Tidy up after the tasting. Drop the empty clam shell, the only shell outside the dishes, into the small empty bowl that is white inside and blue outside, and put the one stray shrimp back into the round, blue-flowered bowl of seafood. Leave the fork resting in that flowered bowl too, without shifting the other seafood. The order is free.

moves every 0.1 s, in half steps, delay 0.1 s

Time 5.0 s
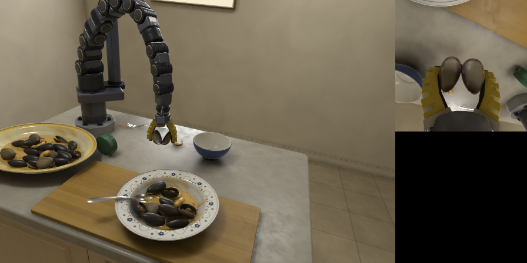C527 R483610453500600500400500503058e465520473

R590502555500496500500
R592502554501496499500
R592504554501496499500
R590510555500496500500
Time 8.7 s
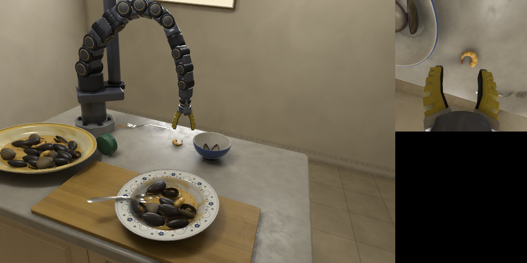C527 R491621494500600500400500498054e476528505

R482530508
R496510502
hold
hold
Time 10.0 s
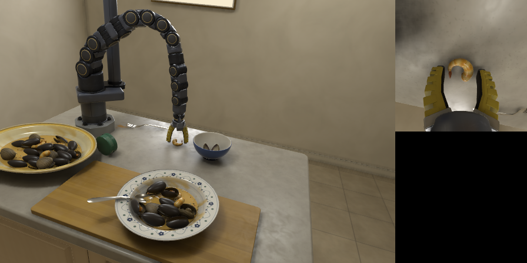C527 R489637495500600500400500499050e480539502

hold
R499500501500500500485
hold
hold
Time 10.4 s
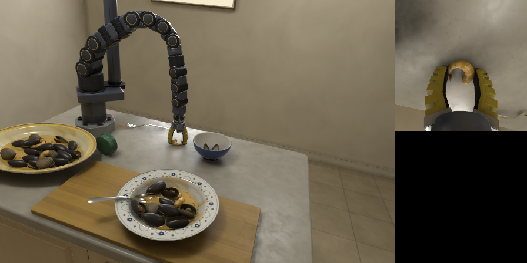C527 R489637496500600500400500499040e480540502

R499500499500500500494
hold
R500502500
hold
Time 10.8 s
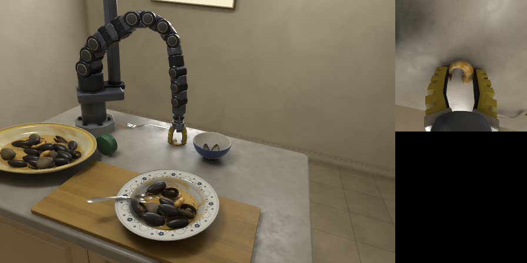C527 R489637495500600500400500499039e480540502

hold
R500472497500502500508
R501440493
R504416484500504500500
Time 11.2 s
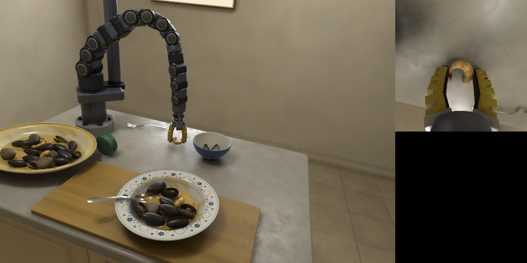C527 R489631495500600500400500500039e478534503

R504406471500506500506
R508412447500514500500
R510432427500520500500
R510458409500524500500
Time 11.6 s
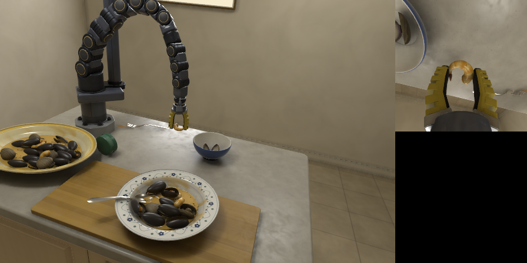C527 R490611482500600500401500512039e471520499

R512480398500526500500
R514492393500528500500
R512498392500526500500
R511498393500526500508
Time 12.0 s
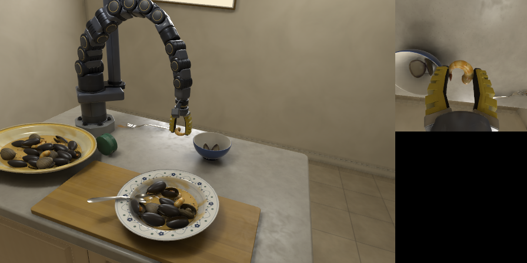C527 R493609458500600500405500532039e470522482

R514498393499526499500
R514498393500524500500
R514498393500524500506
R514498393499526499500
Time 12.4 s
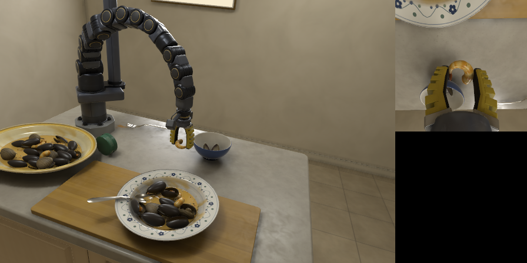C527 R495609438500600500412499547039e467528461

R512500395499526499500
R512504398500522500500
R513512403500518500500e500564429
R508518420500510500500e509560451
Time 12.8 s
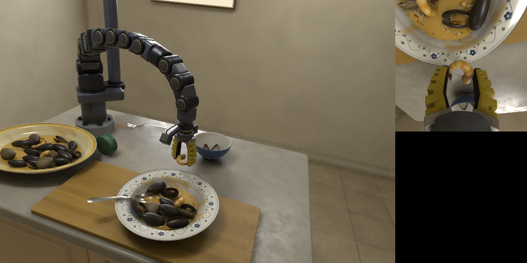C527 R498610415500600501421500562039e464541443

R505520445
R504512471499500499500
R502504491
hold
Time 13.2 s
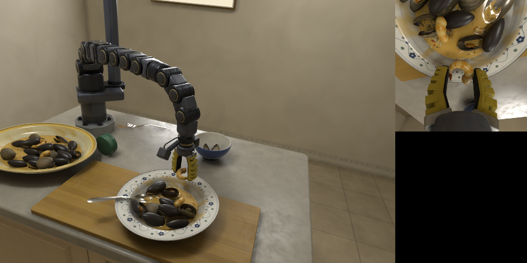C527 R499613407500600500422500563039e465549439

hold
R506522497500502500500
R510544493500504500500
R508544494
R504536498
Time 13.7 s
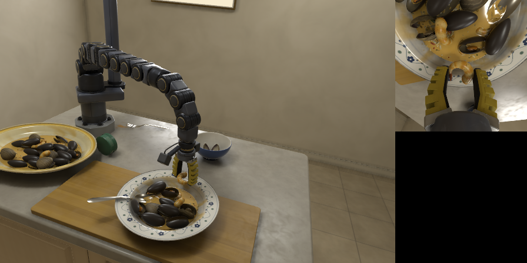C527 R500620406500600500424500565039e466557438

R504528498
R503528500500500500510
R501518501500500500506
R499506501
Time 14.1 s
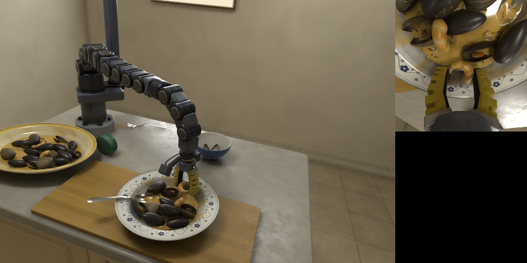C527 R501625406500600500424500564047e466563438

hold
hold
hold
hold
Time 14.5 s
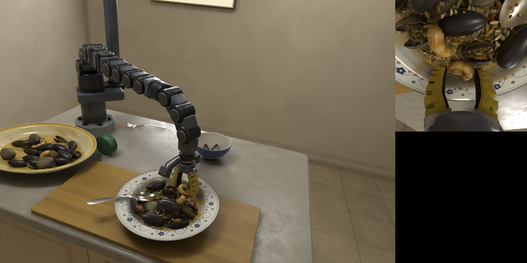C527 R500625406500600500424500564045e466562438

hold
hold
hold
hold
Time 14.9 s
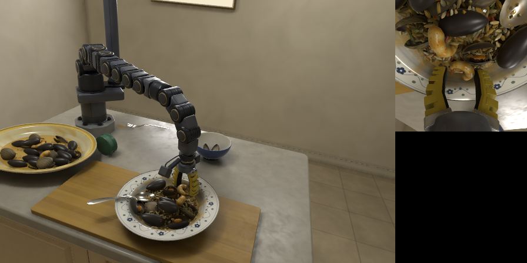C527 R500625406500600500424500564044e466562438

hold
hold
hold
hold
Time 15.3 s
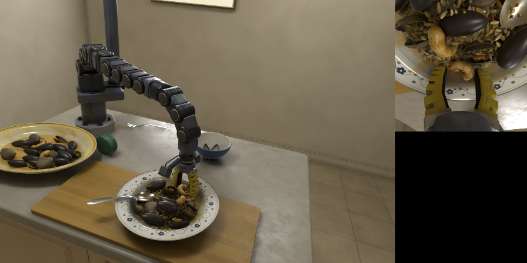C527 R500625406500600500424500564044e466562438

hold
hold
hold
hold
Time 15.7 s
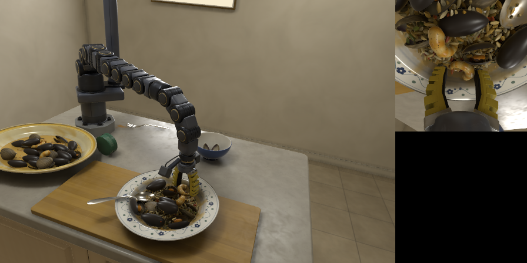C527 R500625406500600500424500564044e466562438

hold
hold
hold
hold
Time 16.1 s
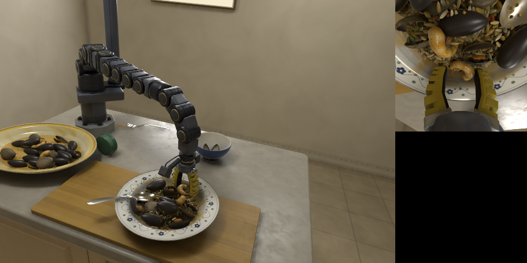C527 R500625406500600500424500564044e466562438

hold
hold
hold
hold
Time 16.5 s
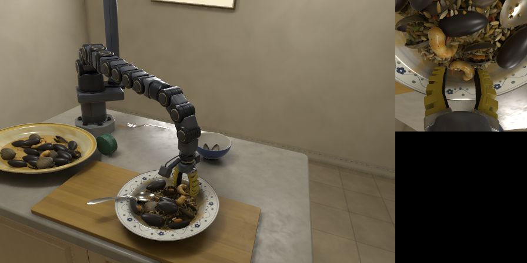C527 R500625406500600500424500564044e466562438

hold
hold
hold
hold
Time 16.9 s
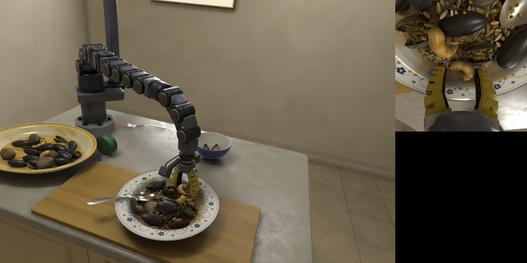C527 R500625406500600500424500564044e466562438

hold
hold
hold
hold
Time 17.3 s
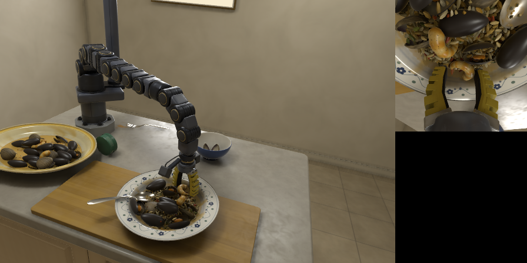C527 R500625406500600500424500564044e466562438

hold
hold
hold
hold
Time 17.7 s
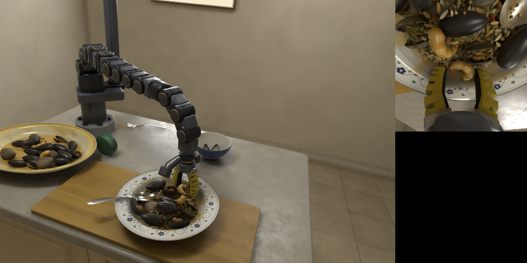C527 R500625406500600500424500564044e466562438

hold
hold
hold
hold
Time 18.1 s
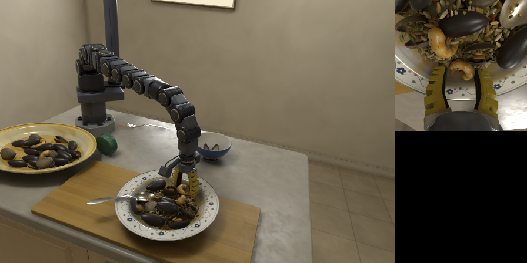C527 R500625406500600500424500564044e466562438

hold
hold
hold
hold
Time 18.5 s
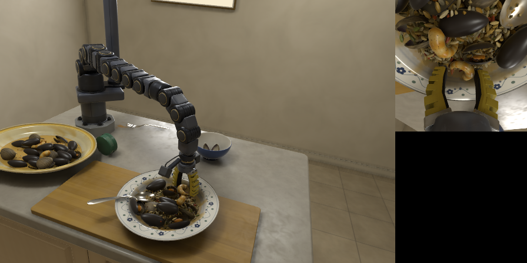C527 R500625406500600500424500564044e466562438

hold
hold
hold
hold
